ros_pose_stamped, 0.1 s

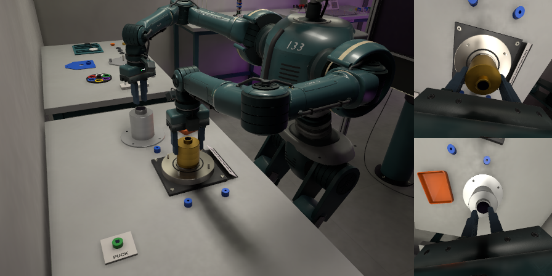R 466 -264 145, 1 1 -100, 88 47 1, 23. L 393 -8 87, 0 0 -100, -100 -1 0, 67. Base. Camera 676 739 593, -36 -78 -51, -91 40 2
right_pose: {position: {x: 0.4662, y: -0.2641, z: 0.1448}, orientation: {x: 0.516, y: 0.857, z: 0.004, w: 0.002}}
right_gripper: {position: 0.0234}
left_pose: {position: {x: 0.3932, y: -0.0079, z: 0.0872}, orientation: {x: 0.709, y: -0.705, z: -0.001, w: 0.001}}
left_gripper: {position: 0.0667}
base: {forward: 0.0000, left: 0.0000, turn_left: 0.000}

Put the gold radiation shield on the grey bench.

right_pose: {position: {x: 0.4662, y: -0.2642, z: 0.1448}, orientation: {x: 0.515, y: 0.857, z: 0.004, w: 0.001}}
left_pose: {position: {x: 0.3932, y: -0.0078, z: 0.0942}, orientation: {x: 0.709, y: -0.706, z: 0.000, w: 0.002}}
left_gripper: {position: 0.0570}
